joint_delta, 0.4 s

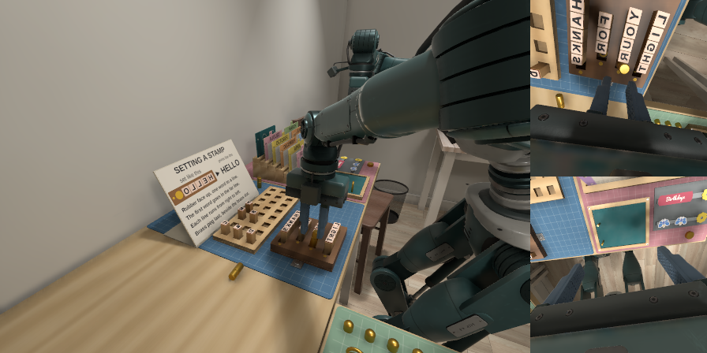R joints 94 40 -77 126 102 -101 88, 331 -118 232, 0 0 -100, 0 -100 0, 110. L joints 105 63 -123 124 -97 73 -35, 360 276 74, 0 5 -100, -100 10 0, 24. Torso joints 382. Base. Camera 281 717 387, 35 -84 -40, -92 -38 -1

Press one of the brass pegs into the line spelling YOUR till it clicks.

R500499500500500500501500 L489412498515462547611500 B500500500
